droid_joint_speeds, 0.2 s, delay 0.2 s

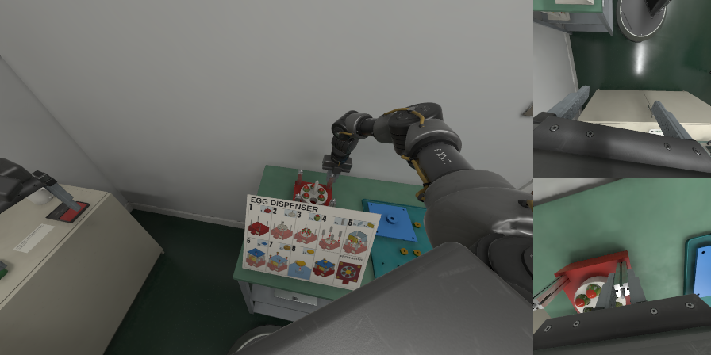R joints 84 44 -120 54 -59 15 -41, 571 -529 125, 0 0 -100, -55 -83 0, 20. L joints 139 39 -123 124 -70 31 -145, 430 280 461, 0 0 -100, -71 71 0, 110. Torso joints 918. Base. Camera 125 -30 774, 63 -26 -73, -38 -93 0

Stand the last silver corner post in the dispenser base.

[0.00, 0.01, 0.00, 0.01, 0.01, -0.01, 0.00, 0.73, 0.01, 0.00, 0.01, 0.02, 0.00, 0.00, 0.02, 0.00, 0.000, 0.000, 0.000, 0.00]
